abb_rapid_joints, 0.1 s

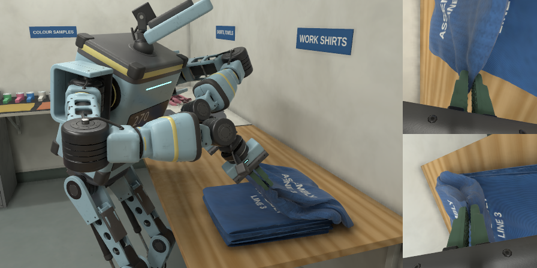R joints 105 54 -86 108 -111 48 -69, 590 -192 173, 52 40 -75, -59 -46 -66, 5. L joints 127 -7 -110 100 -105 99 -127, 449 -22 167, 51 38 -77, -62 -45 -64, 7. Torso joints 426. Base. Camera 778 -1047 588, -38 87 -30, 92 40 -1
T_ROB_R: MoveAbsJ [104.5,54.1,-85.9,107.6,-110.5,48.4,-68.8], vmax, fine, tool0;
T_ROB_R: g_MoveTo 5.1;
T_ROB_L: MoveAbsJ [127.4,-7.3,-110.0,100.1,-105.0,98.6,-127.0], vmax, fine, tool0;
T_ROB_L: g_MoveTo 7.3;
Set_torso [426.3];
Set_base [0.0,0.0,0.0];

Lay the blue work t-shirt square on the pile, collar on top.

T_ROB_R: MoveAbsJ [104.6,55.8,-87.9,109.2,-110.5,48.6,-68.7], vmax, fine, tool0;
T_ROB_R: g_MoveTo 0.0;
T_ROB_L: MoveAbsJ [125.7,-8.6,-109.8,100.0,-104.7,98.1,-125.4], vmax, fine, tool0;
T_ROB_L: g_MoveTo 5.4;
Set_base [-0.1,-0.1,0.0];
